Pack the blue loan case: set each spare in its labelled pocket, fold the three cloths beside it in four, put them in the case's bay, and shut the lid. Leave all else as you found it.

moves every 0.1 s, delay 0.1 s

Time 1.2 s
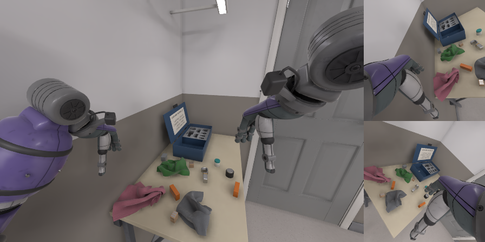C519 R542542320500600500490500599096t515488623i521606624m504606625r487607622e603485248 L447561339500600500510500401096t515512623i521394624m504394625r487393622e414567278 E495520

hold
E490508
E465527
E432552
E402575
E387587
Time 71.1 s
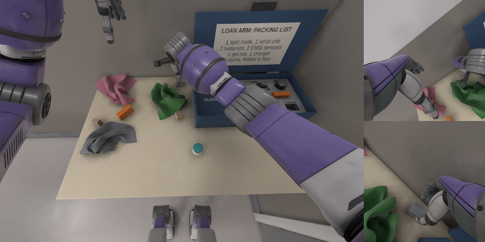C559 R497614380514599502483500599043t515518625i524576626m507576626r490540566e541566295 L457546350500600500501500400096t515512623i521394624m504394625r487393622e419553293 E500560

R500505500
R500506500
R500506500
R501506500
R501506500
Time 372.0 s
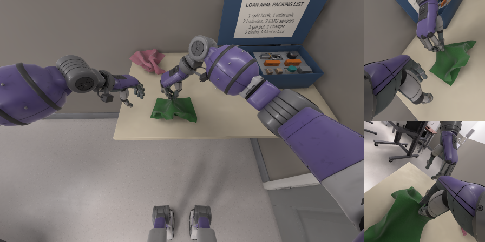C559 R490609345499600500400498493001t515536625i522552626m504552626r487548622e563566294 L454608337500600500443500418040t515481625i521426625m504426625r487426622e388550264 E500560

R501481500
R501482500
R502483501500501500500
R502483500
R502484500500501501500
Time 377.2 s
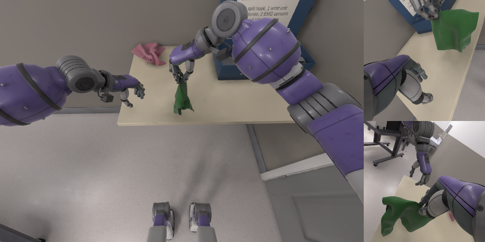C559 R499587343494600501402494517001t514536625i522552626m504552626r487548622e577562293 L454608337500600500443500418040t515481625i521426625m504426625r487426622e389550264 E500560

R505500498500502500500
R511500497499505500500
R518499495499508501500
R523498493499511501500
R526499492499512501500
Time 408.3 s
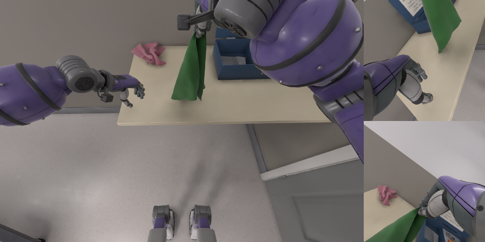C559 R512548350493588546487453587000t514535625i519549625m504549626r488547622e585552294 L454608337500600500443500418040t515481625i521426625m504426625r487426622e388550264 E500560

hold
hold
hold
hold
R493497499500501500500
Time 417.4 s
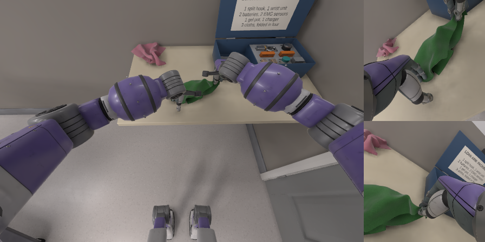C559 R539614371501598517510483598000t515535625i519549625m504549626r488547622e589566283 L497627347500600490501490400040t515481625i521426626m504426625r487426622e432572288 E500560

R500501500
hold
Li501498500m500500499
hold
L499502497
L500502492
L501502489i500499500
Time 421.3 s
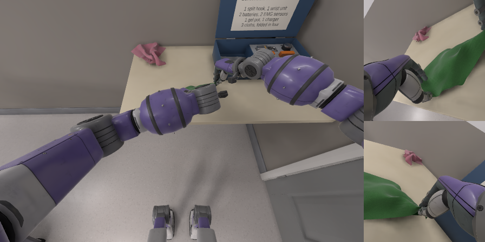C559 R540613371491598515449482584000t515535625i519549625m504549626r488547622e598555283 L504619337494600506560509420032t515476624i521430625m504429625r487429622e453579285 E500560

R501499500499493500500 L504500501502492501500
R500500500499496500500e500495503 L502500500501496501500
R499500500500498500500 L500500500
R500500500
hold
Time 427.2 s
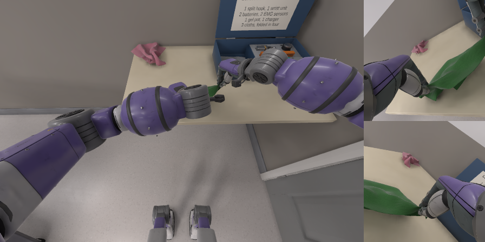C559 R540603356493598518463481591000t515535625i519549625m504549626r488547622e607554274 L498607334494598516535517408000t513463625i517450625m505451625r487453622e436574287 E500560

R492487475501511501500 L480482497502512500500
R491489475501511501500 L481484497502511500500
R490490475501511500500 L482485497501511501500
R490491476501511500500e498504501 L483486498501511501500
R491491476501511500500 L484487499502510500500
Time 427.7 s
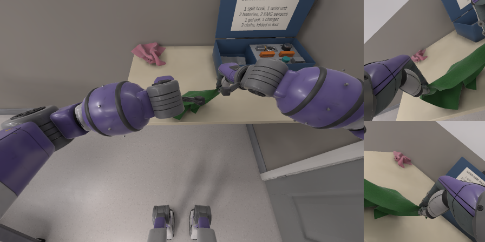C559 R536597343496598521483478596000t515535625i519549625m504549626r488547622e608556271 L488598333497598520514521403000t514463625i517450625m505451625r487453622e419568284 E500560

R491492478501510500500 L486489499502509500500e475486493
R491494480501509500500 L488490499501508500500
R493496484501508500500 L491493500501506500500
R495497488501506500500 L493495500501505500500
R497498493
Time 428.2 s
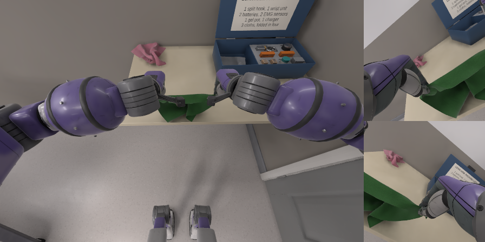C559 R532593334499597524498476597000t515535625i519549625m504549626r488547622e605560273 L482594333499597523501523403000t514463625i517450625m505451625r487453622e409563280 E500560

hold
hold
hold
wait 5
B496500500
B484499500
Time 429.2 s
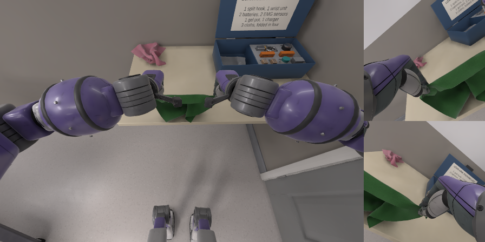C559 R532593333499597524499476597000t515535625i519549625m504549626r488547622e604560272 L482593333499597524500524403000t514463625i517450625m505451625r487453622e408563280 E500560

B468498499
B457497499
B456497499
B464498499
B481499500
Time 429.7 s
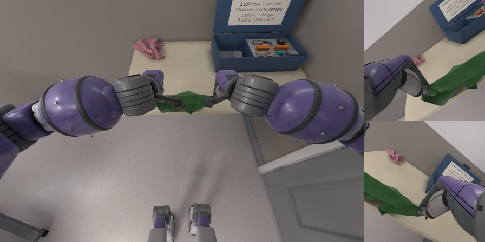C559 R532593333499597525499475597000t515535625i519549625m504549626r488547622e604561272 L482593333499597524500524403000t514463625i517450625m505451625r487453622e408563280 E500560

hold
hold
hold
hold
hold
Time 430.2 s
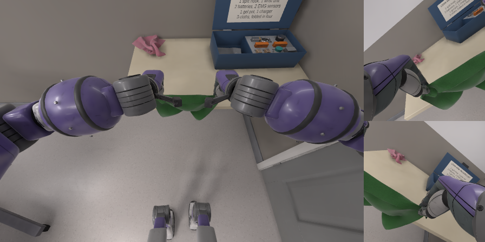C559 R532593333499597524499476597000t515535625i519549625m504549626r488547622e604560272 L482593333499597524500524403000t514463625i517450625m505451625r487453622e408563280 E500560

hold
hold
hold
hold
hold
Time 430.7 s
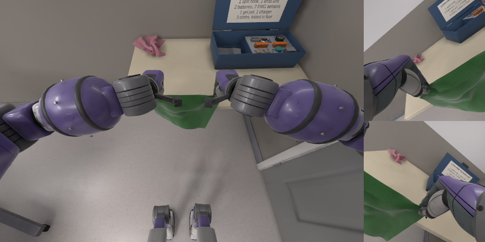C559 R532593333499597524499476597000t515535625i519549625m504549626r488547622e604561273 L482593333500597524500524403000t514463625i517450625m505451625r487453622e408563280 E500560

hold
hold
hold
hold
hold
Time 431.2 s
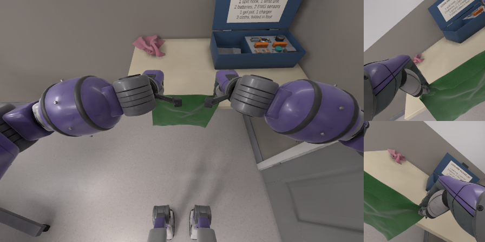C559 R532593333499597524499476597000t515535625i519549625m504549626r488547622e604561273 L482593333500597524500524403000t514463625i517450625m505451625r487453622e408563280 E500560

hold
hold
hold
hold
hold
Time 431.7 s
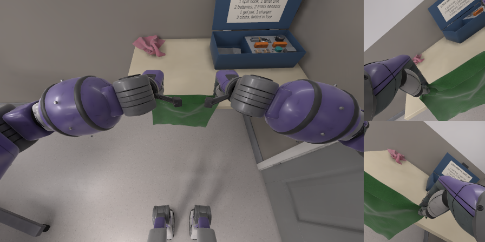C559 R532593333499597524499476597000t515535625i519549625m504549626r488547622e604561273 L482593333500597524500524403000t514463625i517450625m505451625r487453622e408563280 E500560

hold
hold
hold
hold
hold
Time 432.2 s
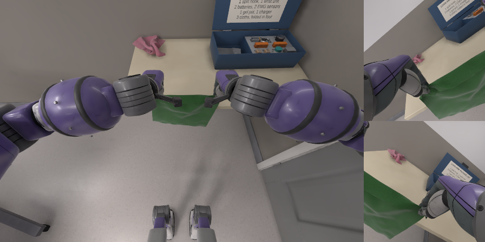C559 R532593333499597524499476597000t515535625i519549625m504549626r488547622e604561273 L482593333500597524500524403000t514463625i517450625m505451625r487453622e408563280 E500560

hold
hold
hold
hold
hold
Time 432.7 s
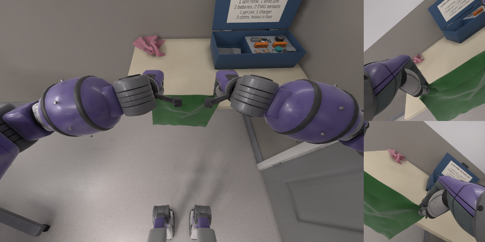C559 R532593333499597524499476597000t515535625i519549625m504549626r488547622e604561273 L482593333500597524500524403000t514463625i517450625m505451625r487453622e408563280 E500560

hold
hold
hold
hold
hold
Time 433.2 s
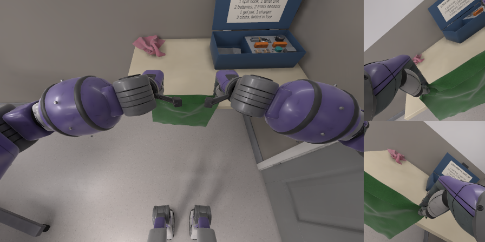C559 R532593333499597524499476597000t515535625i519549625m504549626r488547622e604561273 L482593333500597524500524403000t514463625i517450625m505451625r487453622e408563280 E500560

hold
hold
hold
hold
hold
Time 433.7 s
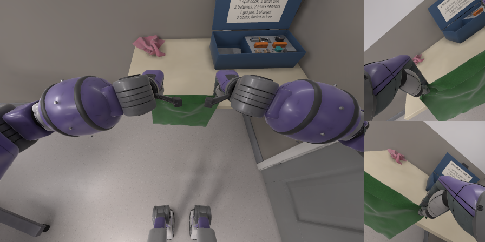C559 R532593333499597524499476597000t515535625i519549625m504549626r488547622e604561273 L482593333500597524500524403000t514463625i517450625m505451625r487453622e408563280 E500560

hold
hold
hold
R497505503499498500500 L497506499499498500500
R493510506498496500500 L494513498499496500500
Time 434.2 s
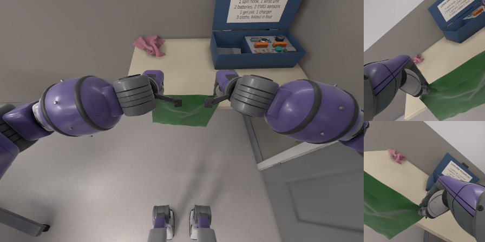C559 R532593333499597524499476597000t515535625i519549625m504549626r488547622e604561273 L482594333499597524501524403000t514463625i517450625m505451625r487453622e408563280 E500560

R490515510498495500500 L491518499498494500500
R489518514497494500500 L490521500497493500500
R489519520497494499500 L491521506497493500500
R490518525498495499500 L493519511498495500500
R492515528498496500500 L495515517499497499500
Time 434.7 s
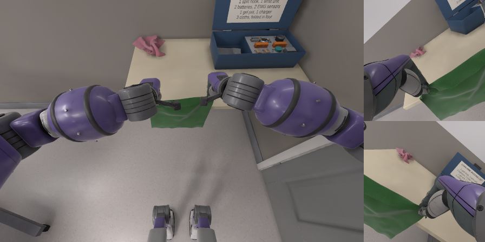C559 R526602341498598519489481597000t515535625i519549625m504549626r488547622e599563277 L477604334497598519512519403000t514463625i517450625m505451625r487453622e409567277 E500560

R495513530e488499512 L496513520499497499500e504499504
R498511531 L498510524
R500509531502499500500 L499508527501500500500
R500507530 L500506529502500501500
R500505527502500501500 L500504529502500501500
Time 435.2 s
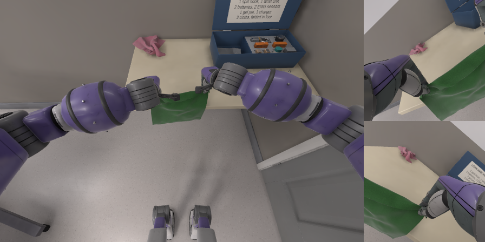C559 R524609357498598518485481597000t515535625i519549625m504549626r488547622e592564282 L476610346497598518515519403000t514463625i517450625m505451625r487453622e412567280 E500560

R500503523 L500503525502500500500
R500502517502500500500 L500501519
R500500509 L500500511
hold
hold
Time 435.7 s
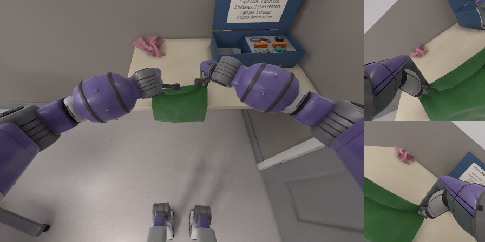C559 R524610366497598520485479597000t515535625i519549625m504549626r488547622e589564285 L476611356497598520515520403000t514463625i517450625m505451625r487453622e416567283 E500560

hold
hold
hold
B505500500
B517500500
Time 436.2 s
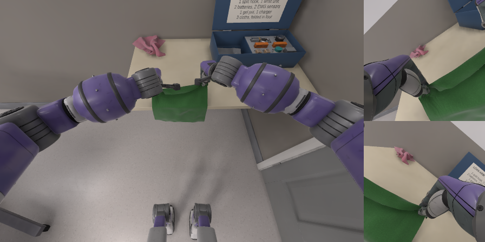C559 R524610366497598521485479597000t515535625i519549625m504549626r488547622e589564285 L476611356497598520515521403000t514463625i517450625m505451625r487453622e415567283 E500560

B533500499
B543500498
R500503504 B544500499
B534500499
B518500500
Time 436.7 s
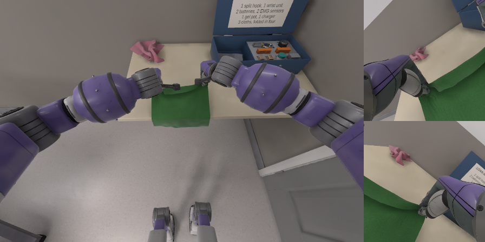C560 R524610365497598520485479597000t515535625i519549625m504549626r488547622e589564285 L475611356497598520515520403000t514463625i517450625m505451625r487453622e415567283 E500560

hold
hold
hold
hold
hold
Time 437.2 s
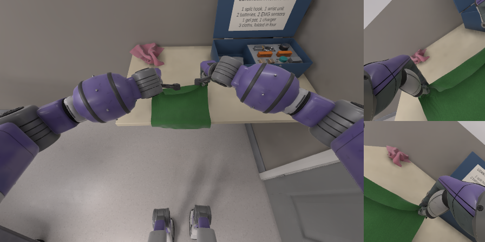C559 R524610366497598521485479597000t515535625i519549625m504549626r488547622e589564285 L476611356497598520515521403000t514463625i517450625m505451625r487453622e415567283 E500560

hold
hold
hold
hold
hold
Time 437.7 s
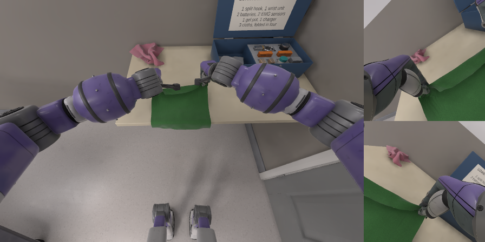C559 R524610366497598521485479597000t515535625i519549625m504549626r488547622e589564285 L476611356497598520515521403000t514463625i517450625m505451625r487453622e415567283 E500560

hold
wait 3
R500501506 L500500505
R500502512501500500500 L500501512501500500500
R499503519502500500500 L500503519502500500500
R499505522502500501500 L499505522502500500500
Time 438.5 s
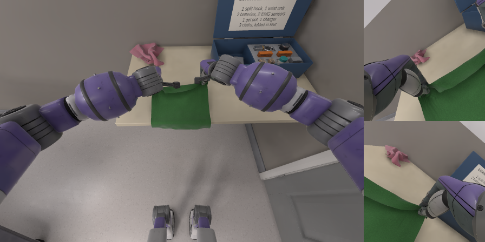C559 R524611370497598522485478596000t515535625i519549625m504549626r488547622e586564286 L475612360497598522515522404000t514463625i517450625m505451625r487453622e417567284 E500560

R499507526502500501500 L499507525502500500500
R499508526503500500500 L500508526503500500500
R500510526503500500500 L500510526
R500512525 L500511525502500500500e514498509
R500513524 L500512524
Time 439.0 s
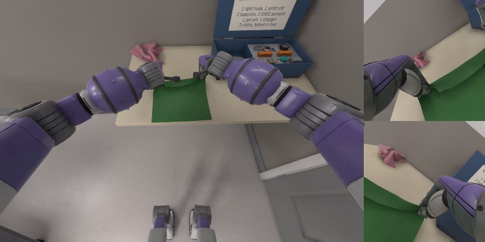C559 R524616384496597525485475596000t515535625i519549625m504549626r488547622e577565291 L475616374496597525515525404000t514463625i517450625m505451625r487453622e424567288 E500560

R500513522501500500500 L500513521
R500511517 L500512516
R500509511 L500509511
R500505506 L500505506
hold
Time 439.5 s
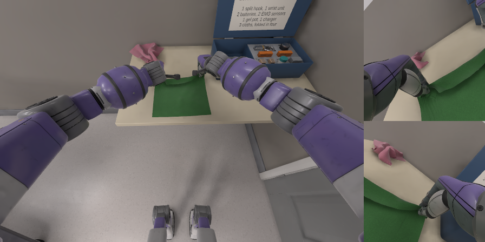C559 R524621392496597526485474595000t515535625i519549625m504549626r488547622e568564294 L475622382496597525515525404000t514463625i517450625m505451625r487453622e431567290 E500560

hold
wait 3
Rt502520493i501491497m500495497r500502500 L500500501t503482494i503512496m500503498r500497500
Rt501507497i502504500m500507499r500507500 Lt502495497i504500500m499492500r500489501
R500500501499500500500t500492499i501516502m500518500r499519502 L500499502t501510499i503482502m499479502r499481501
Rt500486499i500518500m501521500r500522501 L500499502t500516500i500481501m500476502r499479501
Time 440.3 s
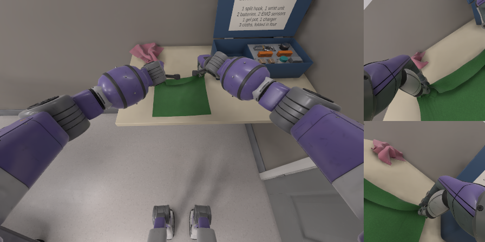C559 R524621392496597526485474595001t515535625i521550625m503553626r488552622e568564294 L475622382496597525515526404000t515463625i521449626m504447625r487447622e431567290 E500560

R499499502499500500500t500484500i500521499m501516500r500514499 L500500502t500517500i500480499m500484499r501487499
R500499502499500500500t500491500i500513498m500509499r501507498 L500500502t500509500i500490498r501492499
R500499501499500500500i500507500r500504499 L500499503i500496499r501496499
R500499501i500501500m500501500 L500499503
R500499501499500500500 L500500502
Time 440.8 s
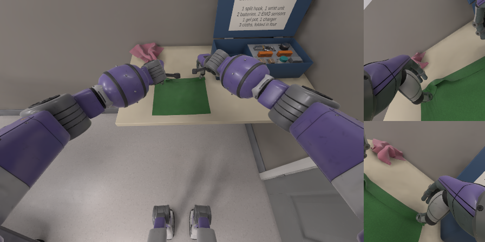C559 R524621393496597524486476596037t515521624i521573625m504573625r488571621e567563295 L475621384496597525515526405036t515479624i521428625m504427625r488428622e432567291 E500560

R500500501r500501500 L500500502
R500500501499500500500 L500500502
hold
hold
hold
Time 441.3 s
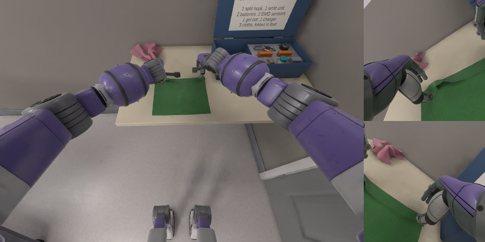C559 R524620393496597523486477596036t515521624i521572625m504572625r488573622e566563296 L475621384496597526515526405036t515479624i521428625m504427625r488428622e432567291 E500560

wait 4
R500490500499501499500e504492503 L500491500499501500500
R500480499498502499500 L499482499497502500500
R500472497497503500500 L498474499496503500500
R501473493496504500500 L498473498494503500500
R501481489495504500500 L498479495494503499500
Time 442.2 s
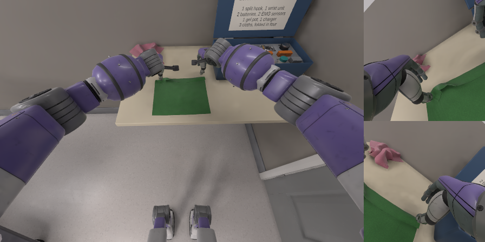C559 R524610392498598519489481598036t515521624i521572625m504572625r488573622e570558297 L475612384497598520511520403036t515479624i521428625m504427625r488428622e429562293 E500560

R502492485495503500500 L498488492494503499500e489489501
R502498478495503499500 L498495485495503500500
R501499471495503499500 L498497479495503500500
R501499464495502500500 L498499471495503500500
R502499459495502500500e525503487 L498498466495503500500
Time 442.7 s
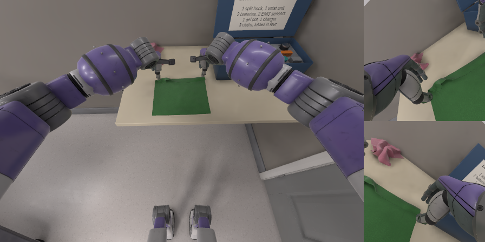C559 R525608378499599510495490599036t515521624i521572625m504572625r488573622e578559294 L474608374499599511506511401036t515479624i521428625m504427625r488428622e421560291 E500560

R502500455496503500500e525502486 L499499462495503499500
R502501453496503500500 L499500461495503499500
R501500460496502500500 L499500467496502500500
R501501469 L499500474497501500500
R500501483498500500500 L500500486e493497496
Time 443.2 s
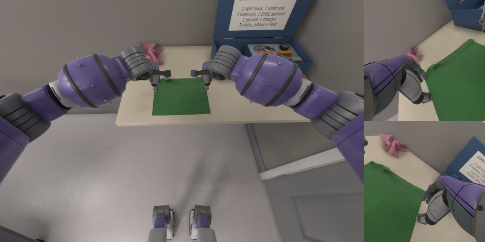C559 R526608357500600505499495600036t515521624i521572625m504572625r488573622e589561287 L473608356500600504502504400036t515479624i521428625m504427625r488428622e412561284 E500560

hold
hold
hold
R500503495 L501503494
R500507488499499500500 L501507487499500500500
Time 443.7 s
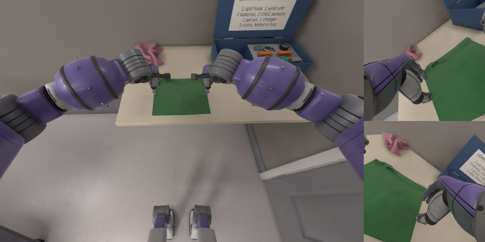C559 R526609354500600504499496600036t515521624i521572625m504572625r488573622e590561286 L474609354500600504502504400036t515479624i521428625m504427625r488428622e411561284 E500560

R500512483 L501512481499499500500
R500516481498499500500 L501515478498498500500
R500521482498498500500 L502520479498498500500
R500523485498498500500 L501523483498499500500
R500524489 L501525487499499500500
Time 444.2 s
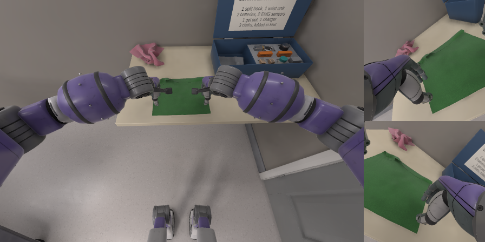C559 R526618345500600501496499600036t515521624i521572625m504572625r488573622e592566281 L474618343500600501504501400036t515479624i521428625m504427625r488428622e410566279 E500560

R500523494e500506496 L500524492
R500520496 L500521495
R500515499 L500516498e502503499
R500509499 L500509499
hold
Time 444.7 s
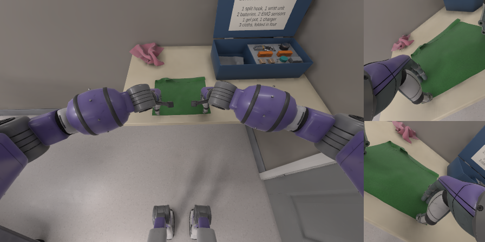C559 R526627343500600500496500600036t515521624i521572625m504572625r488573622e592568279 L474627341500600500505500400036t515479624i521428625m504427625r488428622e410569277 E500560

L500500500
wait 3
R500501500 L500501500
R500502500 L500502500
R500504500 L500503500
R500504500 L500503500
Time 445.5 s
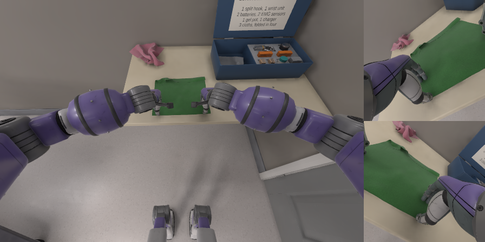C559 R526628343500600500496500600036t515521624i521572625m504572625r488573622e591569279 L474628341500600501505501400036t515479624i521428625m504427625r488428622e410569277 E500560

R500505500t500501500 L500504500
L500505500
hold
Lm500500501
hold
Lt501499500
Rt501502500m499501500 Li501500500
Rt501505500i500495500m500495500r500495500 Lt501495500i500505500m500505500r500505500
hold
